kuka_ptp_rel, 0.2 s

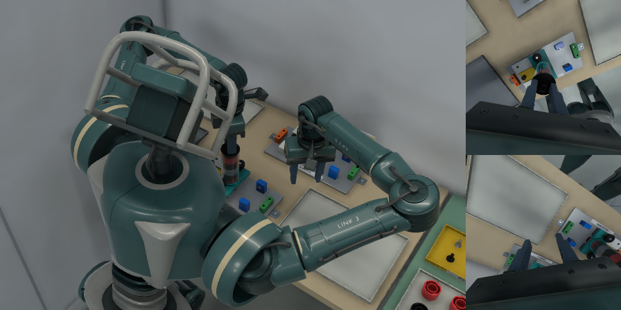R joints 110 32 -98 114 -73 87 28, 379 -88 164, -1 0 -100, -78 62 0, 49. L joints 105 39 -86 128 -74 93 -121, 318 111 174, 1 0 -100, -51 -86 0, 25. Torso joints 369. Base. Camera -390 -606 1192, 49 49 -72, 71 -70 1

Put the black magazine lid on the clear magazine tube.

L: PTP_REL {A1 0.96, A2 -0.14, A3 1.02, A4 -0.65, A5 1.55, A6 0.95, A7 -0.19}
